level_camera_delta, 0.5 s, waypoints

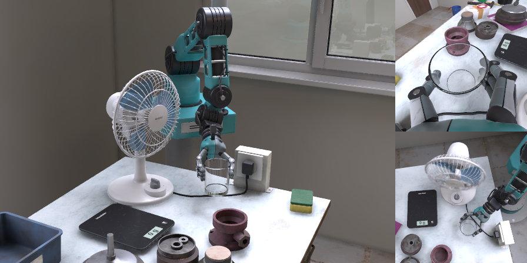R 66 628 1376, 8 48 -87, -100 0 -10, 69, tips 0 -45 122, 19 39 123, 0 39 123, -19 38 123. Camera 738, 1 34 94, 100 -2 0

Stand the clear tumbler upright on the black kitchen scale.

R397490426500569499485t500523498i500486499m500486499r500487499
